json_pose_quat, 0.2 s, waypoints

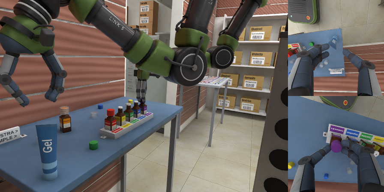R 447 112 885, -3 5 -100, -52 85 6, 25, tips 0 -21 144, 12 22 146, -12 20 146. L 265 628 998, 0 -7 -100, 1 100 -7, 34, tips 0 26 146, 12 -25 147, -12 -25 147. Base. Camera -155 765 1091, 66 -72 -22, -73 -68 4
{"right": {"position": [0.447, 0.112, 0.885], "rotation": [0.007, 0.272, -0.962, -0.028], "gripper": 0.025, "thumb": [0.000, -0.021, 0.144], "index": [0.012, 0.022, 0.146], "middle": [-0.012, 0.020, 0.146]}, "left": {"position": [0.265, 0.628, 0.998], "rotation": [0.001, 0.003, 0.999, -0.035], "gripper": 0.034, "thumb": [0.000, 0.026, 0.146], "index": [0.012, -0.025, 0.147], "middle": [-0.012, -0.025, 0.147]}, "base": [0.000, 0.000, 0.000]}

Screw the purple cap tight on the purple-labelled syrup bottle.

{"right": {"position": [0.446, 0.112, 0.885], "rotation": [0.016, 0.531, -0.847, -0.025], "gripper": 0.026}}
